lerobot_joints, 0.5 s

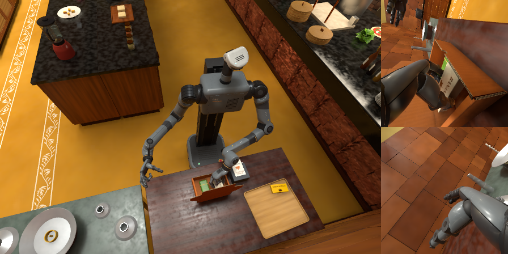R joints -14 13 40 111 101 -37 20, 504 -490 270, 77 62 15, 62 -78 7, 96, tips 17 -13 122, 29 106 123, 6 107 125, -13 40 67. L joints 28 24 -63 98 12 -44 -18, 535 -79 59, 57 6 -82, -10 99 0, 52, tips 17 -12 124, 27 -80 125, 6 -80 124, -13 -42 57. Torso joints 728. Base. Camera 882 -341 1419, -52 9 -85, 13 99 2
{"right_j1.pos": -13.6, "right_j2.pos": 13.1, "right_j3.pos": 39.8, "right_j4.pos": 110.8, "right_j5.pos": 100.7, "right_j6.pos": -37.3, "right_j7.pos": 20.1, "right_grip.pos": 100, "right_thumb_x.pos": 16.8, "right_thumb_y.pos": -13.0, "right_thumb_z.pos": 121.8, "right_index_x.pos": 29.1, "right_index_y.pos": 106.0, "right_index_z.pos": 123.5, "right_middle_x.pos": 5.6, "right_middle_y.pos": 107.0, "right_middle_z.pos": 124.6, "right_ring_x.pos": -13.1, "right_ring_y.pos": 40.4, "right_ring_z.pos": 67.1, "left_j1.pos": 28.2, "left_j2.pos": 23.5, "left_j3.pos": -62.8, "left_j4.pos": 98.0, "left_j5.pos": 12.3, "left_j6.pos": -43.9, "left_j7.pos": -18.3, "left_grip.pos": 54, "left_thumb_x.pos": 16.9, "left_thumb_y.pos": -11.7, "left_thumb_z.pos": 123.6, "left_index_x.pos": 26.6, "left_index_y.pos": -80.3, "left_index_z.pos": 124.6, "left_middle_x.pos": 5.6, "left_middle_y.pos": -80.2, "left_middle_z.pos": 124.4, "left_ring_x.pos": -13.5, "left_ring_y.pos": -41.9, "left_ring_z.pos": 56.6, "t1.pos": 728.3, "forward.pos": 0.0, "left.pos": 0.0, "turn_left.pos": 0.0}

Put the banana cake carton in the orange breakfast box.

{"right_j1.pos": -13.5, "right_j2.pos": 13.1, "right_j3.pos": 40.0, "right_j4.pos": 110.6, "right_j5.pos": 100.9, "right_j6.pos": -37.5, "right_j7.pos": 19.9, "right_grip.pos": 100, "right_thumb_x.pos": 16.8, "right_thumb_y.pos": -12.7, "right_thumb_z.pos": 121.9, "right_index_x.pos": 29.1, "right_index_y.pos": 105.9, "right_index_z.pos": 123.5, "right_middle_x.pos": 5.6, "right_middle_y.pos": 107.0, "right_middle_z.pos": 124.6, "right_ring_x.pos": -12.9, "right_ring_y.pos": 40.4, "right_ring_z.pos": 67.0, "left_j1.pos": 26.6, "left_j2.pos": 21.5, "left_j3.pos": -63.7, "left_j4.pos": 92.0, "left_j5.pos": 9.9, "left_j6.pos": -38.7, "left_j7.pos": -18.5, "left_grip.pos": 39, "left_thumb_x.pos": 18.6, "left_thumb_y.pos": -32.6, "left_thumb_z.pos": 120.7, "left_index_x.pos": 25.7, "left_index_y.pos": -70.0, "left_index_z.pos": 123.6, "left_middle_x.pos": 5.6, "left_middle_y.pos": -70.1, "left_middle_z.pos": 122.3, "left_ring_x.pos": -13.3, "left_ring_y.pos": -41.5, "left_ring_z.pos": 56.8, "t1.pos": 728.4, "forward.pos": 0.0, "left.pos": 0.0, "turn_left.pos": 0.0}
